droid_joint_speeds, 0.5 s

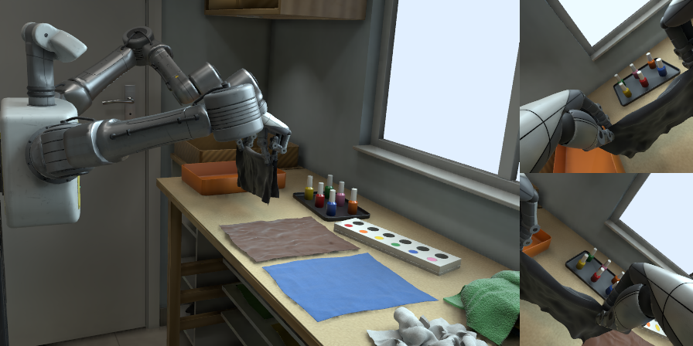R joints 97 62 -78 122 70 -77 83, 635 -120 166, 0 0 -100, 100 5 0, 0, tips 17 43 135, 18 58 136, 7 48 68, -12 47 60. L joints 117 55 -99 123 74 -70 100, 614 66 166, 0 1 -100, -100 -5 0, 0, tips 20 -57 132, 25 -72 135, 7 -72 134, -11 -70 132. Torso joints 530. Base. Camera -11 -1473 517, 40 88 -25, 91 -40 5

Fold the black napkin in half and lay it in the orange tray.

[0.02, 0.00, 0.02, -0.01, 0.03, -0.01, -0.02, 1.00, 0.000, 0.000, 0.000, 0.000, 0.000, 0.000, 0.000, 0.000, 0.000, 0.000, 0.000, 0.000, 0.02, 0.00, 0.02, -0.01, 0.03, -0.01, -0.03, 1.00, 0.000, 0.000, 0.000, 0.000, 0.000, 0.000, 0.000, 0.000, 0.000, 0.000, 0.000, 0.000, 0.000, 0.000, 0.000, 0.000]
